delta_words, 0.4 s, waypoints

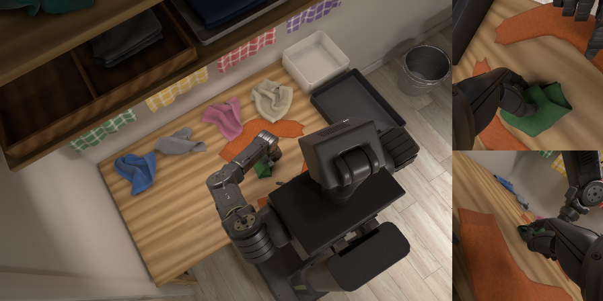R 119 1438 389, -31 93 21, -77 -37 52, 0, tips 27 65 79, 25 93 102, 4 34 53, -8 32 49, -18 31 46. L 38 1450 513, -45 88 -17, -82 -48 -31, 26, tips 13 -19 105, 18 -58 106, 4 -58 106, -11 -59 102, -23 -59 92. Base. Camera 2288, -9 93 36, 100 10 0

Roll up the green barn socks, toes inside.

R near 1t500500500i500499501m500500500r500499500l500500500 L right 8 down 2 away 4 tipaway 4 tipright 11 open 8t499503499i500497500m500496500r500497500l500496500 B500500500
